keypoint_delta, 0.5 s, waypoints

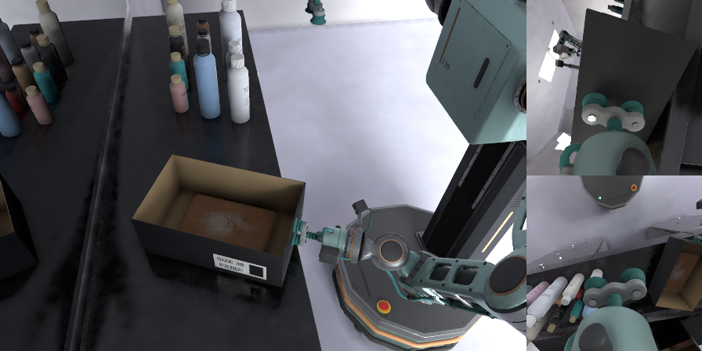R 109 402 818, 0 100 0, 15 0 -99, 40. L 64 696 478, -96 5 28, 4 100 -2, 0. Camera 1610, 0 74 67, 100 0 0

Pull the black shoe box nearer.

R454573431489501496510501501 L498474490528499561528499562
